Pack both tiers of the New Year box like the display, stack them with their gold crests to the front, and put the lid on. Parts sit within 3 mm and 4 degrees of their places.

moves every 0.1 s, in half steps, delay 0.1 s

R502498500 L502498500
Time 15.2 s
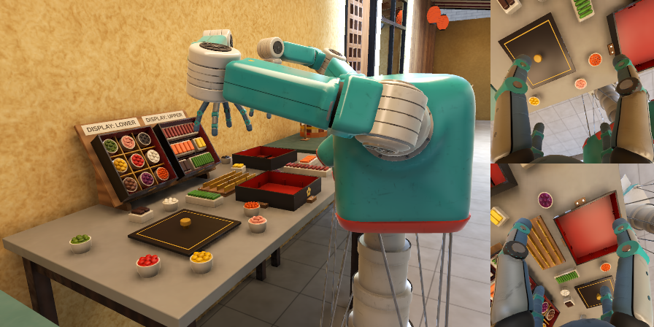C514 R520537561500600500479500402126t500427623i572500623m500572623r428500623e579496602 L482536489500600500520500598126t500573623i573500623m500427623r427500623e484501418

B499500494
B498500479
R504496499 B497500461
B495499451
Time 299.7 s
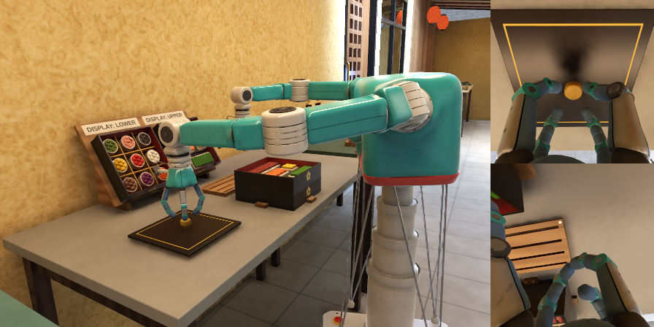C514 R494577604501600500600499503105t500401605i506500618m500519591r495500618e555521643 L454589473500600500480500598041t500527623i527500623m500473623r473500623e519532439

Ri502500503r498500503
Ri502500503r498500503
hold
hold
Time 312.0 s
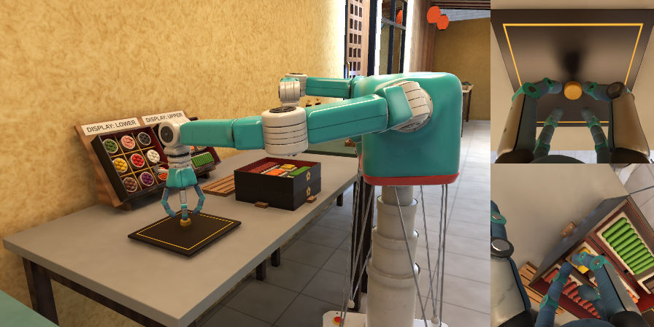C514 R537573561504600506445507417105t500401606i509500623m500519591r491500624e549515628 L454589473500600500480500598041t500527623i527500623m500473623r473500623e519532439

R500508492547500469500e482476398 Le500502500
R501506496535500477500e491472414
R500504498523500486500e498476440
R500500498511500494500
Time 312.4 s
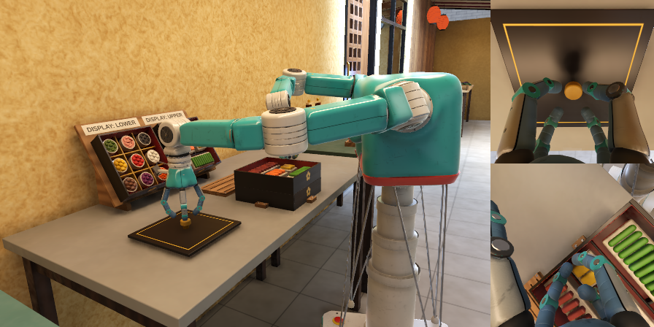C514 R537575561525590536450544425105t500401606i509500623m500519591r491500624e545511608 L454589473500600500480500598041t500527623i527500623m500473623r473500623e519532439

hold
hold
hold
R502504502
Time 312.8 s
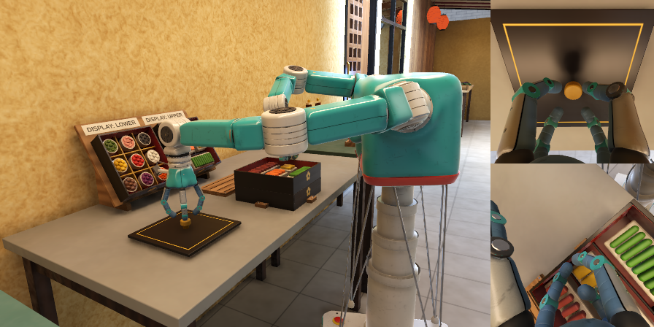C514 R537576561528587541452549428105t500401606i509500623m500519591r491500624e545509604 L454589473500600500480500598041t500527623i527500623m500473623r473500623e519532439

R503512505
R504518503
R502518500
R502518500
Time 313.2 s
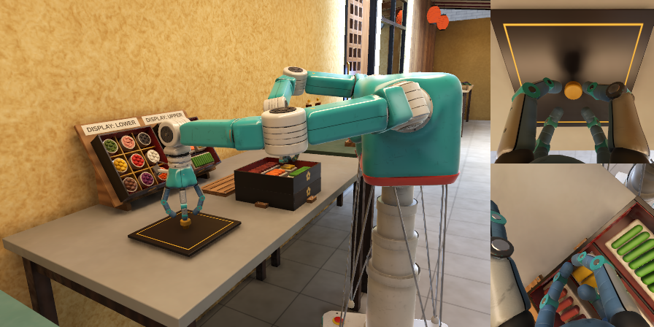C514 R537578561527587541451549428105t500401606i508500623m500519591r493500623e545510605 L454589473500600500480500598041t500527623i527500623m500473623r473500623e519532439

R500506500r498500501
R500500498i501500501r497500501
R501498496r496500501
R500498498r499500500
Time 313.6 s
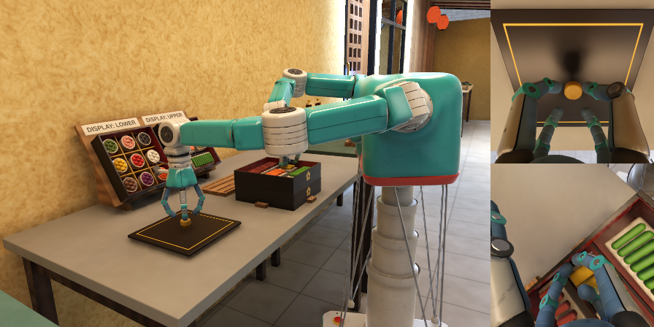C514 R537580561528587541452549428105t500401606i509500624m500519591r491500624e544512604 L454589473500600500480500598041t500527623i527500623m500473623r473500623e519532439

Ri499500499r501500500
Ri499500499r502500499
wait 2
R502488500
R502480500
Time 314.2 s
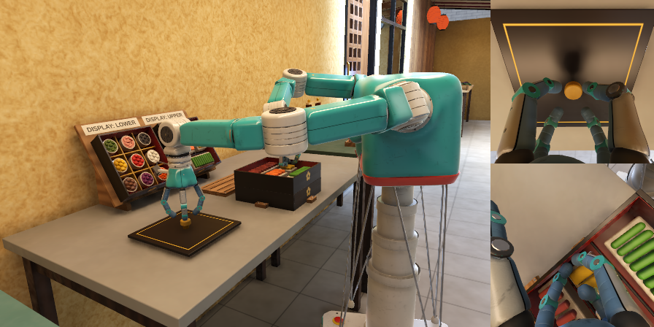C514 R537580561528587541452549428105t500401606i508500623m500519591r492500623e544512604 L454589473500600500480500598041t500527623i527500623m500473623r473500623e519532439

R502476500493500505500
R502476500483500511500
R504482503474500519500
R505488505464500525500
